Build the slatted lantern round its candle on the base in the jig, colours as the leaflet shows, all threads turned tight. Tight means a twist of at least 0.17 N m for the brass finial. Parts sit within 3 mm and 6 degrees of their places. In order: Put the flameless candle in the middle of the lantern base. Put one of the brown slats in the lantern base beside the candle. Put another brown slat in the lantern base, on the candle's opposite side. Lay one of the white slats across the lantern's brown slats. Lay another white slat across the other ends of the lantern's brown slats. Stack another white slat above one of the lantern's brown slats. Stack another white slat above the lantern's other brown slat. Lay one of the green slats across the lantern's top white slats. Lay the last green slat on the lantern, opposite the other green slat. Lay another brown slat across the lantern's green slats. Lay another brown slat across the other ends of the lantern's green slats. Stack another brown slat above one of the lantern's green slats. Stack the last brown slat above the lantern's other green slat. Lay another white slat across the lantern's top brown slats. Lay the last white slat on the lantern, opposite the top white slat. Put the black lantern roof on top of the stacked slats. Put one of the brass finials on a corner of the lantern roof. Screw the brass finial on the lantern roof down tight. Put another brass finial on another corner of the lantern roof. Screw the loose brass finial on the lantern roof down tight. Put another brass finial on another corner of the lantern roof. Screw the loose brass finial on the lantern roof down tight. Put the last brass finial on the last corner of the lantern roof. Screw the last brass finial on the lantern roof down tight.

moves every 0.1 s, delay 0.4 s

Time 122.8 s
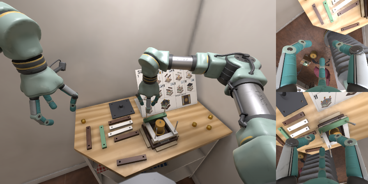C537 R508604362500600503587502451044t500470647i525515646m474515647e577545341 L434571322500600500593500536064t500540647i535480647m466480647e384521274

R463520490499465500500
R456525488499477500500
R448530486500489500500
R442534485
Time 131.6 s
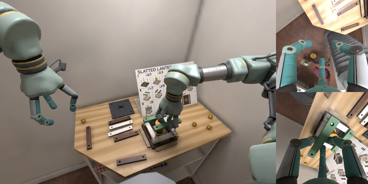C537 R532612342499600500466500594024t500477647i515511645m486511645e600538329 L434571322500600500593500536064t500540647i535480647m466480647e383521274

hold
R500505499499500499500
R500513499497500499500
R499522500495500498500
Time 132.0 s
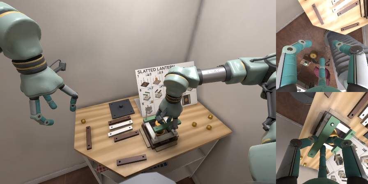C537 R532613342499600500466500594024t500477647i515511645m486511645e599539329 L434571322500600500593500536064t500540647i535480647m466480647e383521274

R499527500495500498500
R499527500
R500524499
R500518498500500500500
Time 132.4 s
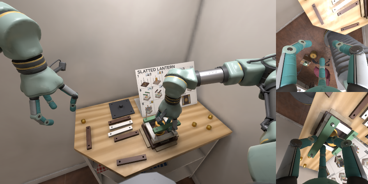C537 R532617343500600497466503594024t500477647i515511645m486511645e599540330 L434571322500600500593500536064t500540647i535480647m466480647e383521274

R500513498
Rm501495499
hold
R499499499
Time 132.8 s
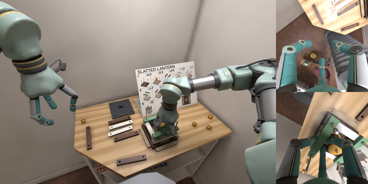C537 R532626343502600493466507594024t500477647i515511645m486511645e596545332 L434571322500600500593500536064t500540647i535480647m466480647e384521274

Rm503496499
hold
Rt500506498i498497499m503497499
R500498499t500502499i499499499m501499499
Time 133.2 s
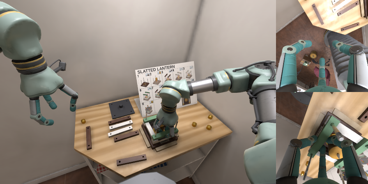C537 R532630343502600493466507594024t500477647i515511645m485511645e595547333 L434571322500600500593500536064t500540647i535480647m466480647e383521274

R500495499t500499500i501500500m499500500
R500484499t500498500i502501500m497501500
R499470499t500497500i503502500m496501500
R498452498t500496500i504502500m495502500
R495440497t500494500i508503501m492503501
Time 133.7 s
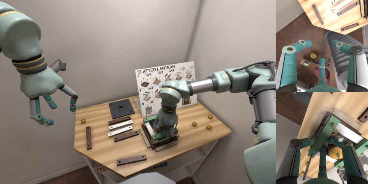C537 R531630343502600493466507594024t500477647i515511645m486511645e595547333 L434571322500600500593500536064t500540647i535480647m466480647e383521274

R481442492501502500500t500496499m493502501
R464454487501503500500i506501501m494501501
R449479480502505500500
R443502476502505500500
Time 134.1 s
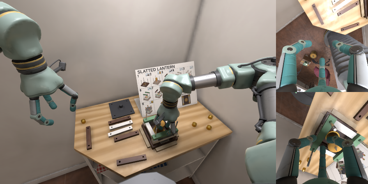C537 R531620343502600493466507594031t500474648i517513645m482513645e596542331 L434571322500600500593500536064t500540647i535480647m466480647e383521274

R445525472502505500500
R452538470502505501500i501500500
R460547469502505501500
R466550469502505501500
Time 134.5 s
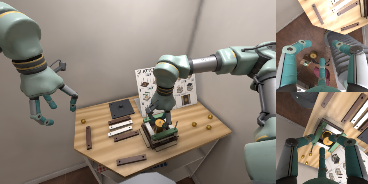C537 R520603339501600495469505595042t500470647i524515646m475515646e588533334 L434571322500600500593500536064t500540647i535480647m466480647e383521274

R472547472502504501500
R477542476501504501500
R483532482501503501500
R487523487501502501500
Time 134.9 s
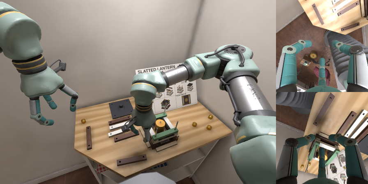C537 R504613330502600497475503597043t500470647i525515646m475515646e568540343 L434571322500600500593500536064t500540647i535480647m466480647e384521274

R493512492
hold
hold
hold
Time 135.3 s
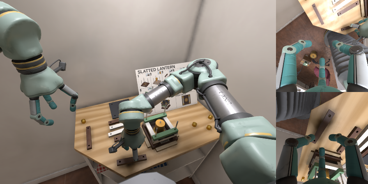C537 R493632320501600499480501598043t500470647i526515646m475515646e554552347 L434571322500600500593500536064t500540647i535480647m466480647e384521274

hold
hold
R501499499
R502499500
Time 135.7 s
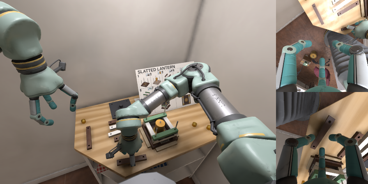C537 R491636318500600500481500598043t500470647i526515646m475515646e550555347 L434571322500600500593500536064t500540647i535480647m466480647e384521274

hold
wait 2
R500504499
R501510500
R501515500
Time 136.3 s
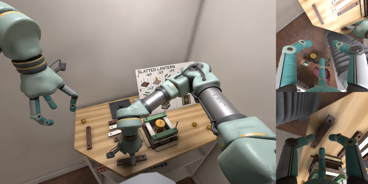C537 R491636319500600500481500598043t500470647i526515646m475515646e551555347 L434571322500600500593500536064t500540647i535480647m466480647e384521274

R501517500
R500516499
R500513499
R500509499
R500507499
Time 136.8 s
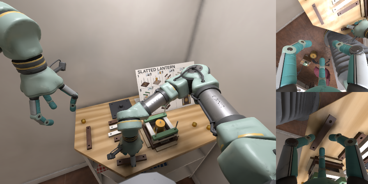C537 R491639319500600500481500598043t500470647i526515646m475515646e551557347 L434571322500600500593500536064t500540647i535480647m466480647e384521274

hold
hold
hold
Rt500504500i497498500m503498500
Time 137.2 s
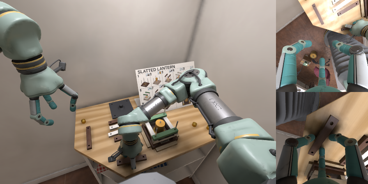C537 R491644319500600500481500598043t500470647i526515646m475515646e550561347 L434571322500600500593500536064t500540647i535480647m466480647e384521274

Rt500512500i490494500m510494500
Rt500505500i497498500m503498500
Rt500504498i494497498m506497498
R501497499500501500500t500505497i494496497m506496497
R501487500500502500500
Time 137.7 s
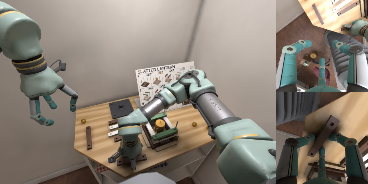C537 R491646319500600500481500598042t500470647i525515646m475514646e550562347 L434571322500600500593500536064t500540647i535480647m466480647e384521274

R502475502500505500500t500506499
R504468508500517500500m504496499
R506468513500531500500
R507470517500539500500
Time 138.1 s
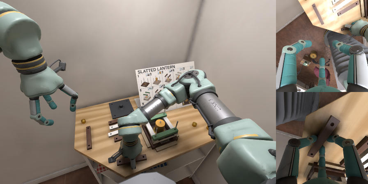C537 R491645319500600500481500598029t500476646i519511645m482511646e550562347 L434571322500600500593500536064t500540647i535480647m466480647e384521274

R508472519500542500500
R509472520500542500500
R509472519500542500500
R509472519500542500500
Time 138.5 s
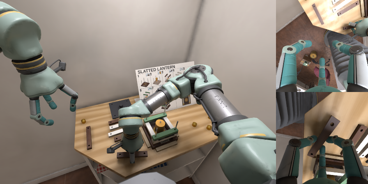C537 R492636322500600500501500600026t500477647i517511645m484511646e554556347 L434571322500600500593500536064t500540647i535480647m466480647e384521274

R509473519500542499500
R509473519501542499500
R512473521501540500500
R521470526501528500500
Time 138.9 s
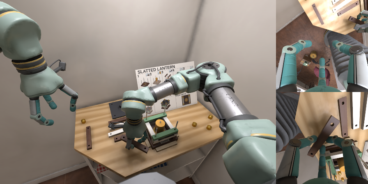C537 R495625329500600500552501585025t500477647i516511645m484511646e562553346 L434571322500600500593500536064t500540647i535480647m466480647e384521274

R533469531500514500500
R541475529
R544486524
R537494517
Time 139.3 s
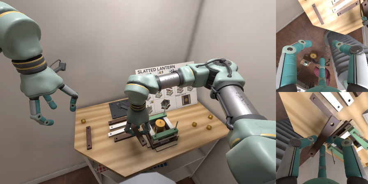C537 R498617336500600500586500552025t500477647i516511645m484511646e568550344 L434571322500600500593500536064t500540647i535480647m466480647e384521274

R528498511
R515499505
hold
hold
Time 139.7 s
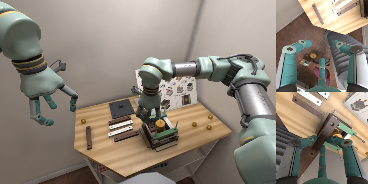C537 R510607347500600500594500535025t500477647i516511645m485511646e582545339 L434571322500600500593500536064t500540647i535480647m466480647e384521274

hold
hold
hold
hold
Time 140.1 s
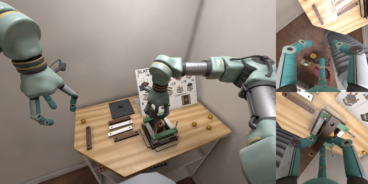C537 R520607351500600500594500535025t500477647i516511645m485511646e588544336 L434571322500600500593500536064t500540647i535480647m466480647e383521274

hold
hold
R499498498
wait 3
R498499498
R496499498
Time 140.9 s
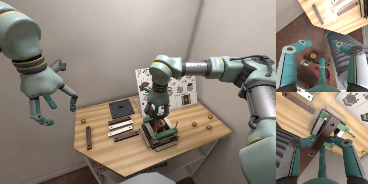C537 R520607351500600500594500535025t500477647i516511645m485511646e588544337 L434571322500600500593500536064t500540647i535480647m466480647e383521274

R494500497
R494500497
R493500496499500500500
R494500496
R494500497
R496502498
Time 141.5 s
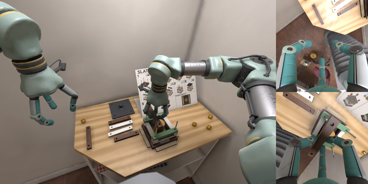C537 R518607351500600500594500535025t500477647i516511645m485511646e587544337 L434571322500600500593500536064t500540647i535480647m466480647e383521274

R498503498
R499505498
R500505498
R500506499
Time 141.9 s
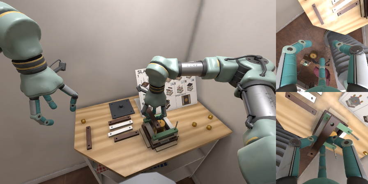C537 R516608350500600499594500535025t500477647i516511645m485511646e585545338 L434571322500600500593500536064t500540647i535480647m466480647e384521274

R500505499
R500505499
R499505499
R500505499
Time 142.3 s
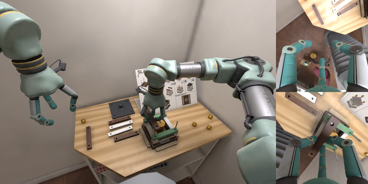C537 R516609350500600499594500535025t500477647i516511645m485511646e585546338 L434571322500600500593500536064t500540647i535480647m466480647e384521274

hold
R500500498
hold
hold
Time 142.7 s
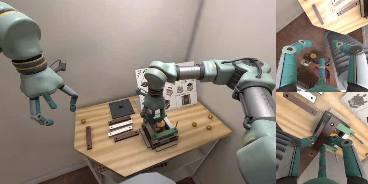C537 R516612350500600499594500535025t500477647i516511645m485511646e585547339 L434571322500600500593500536064t500540647i535480647m466480647e383521274

R500507499499500502500
R501515499499500504500
R501523499499500504500
R501525499499500503500
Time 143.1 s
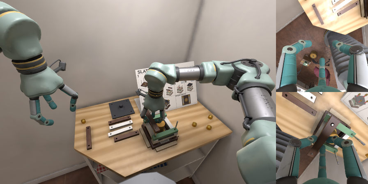C537 R516613350500600499594500535025t500477647i516511645m485511646e585548339 L434571322500600500593500536064t500540647i535480647m466480647e383521274

R500522499499500502500
R500516499
R500508499
R500503499
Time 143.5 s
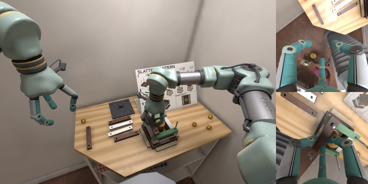C537 R516619350496600498594505535025t500477647i516511645m485511646e587552338 L434571322500600500593500536064t500540647i535480647m466480647e383521274

hold
hold
hold
Rt500503499i499498500m501498499
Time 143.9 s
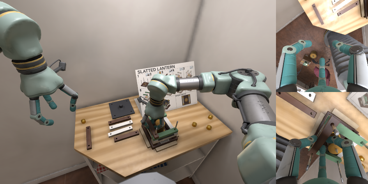C537 R516625350495600497593506535025t500477647i516511645m485511646e587556338 L434571322500600500593500536064t500540647i535480647m466480647e383521274

R499495498t500500501i499500500m501500500
R499484498t500498500i501501500m499501500
R499471498t500497500i503501500m497501500
R494458498500504500500t500496499i504502500m496502500
R487453497500510499500t500496499i506502500m492503500
R476464496500521499500i506502501m493503501
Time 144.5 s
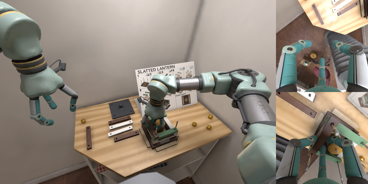C537 R516626350495600497594506535026t500477647i516511645m485511646e587556338 L434571322500600500593500536064t500540647i535480647m466480647e383521274

R468483495500530499500m494502501
R465502495500536499500i503501501
R467514495501538499500m498500500
R471522495501539499500i502500500
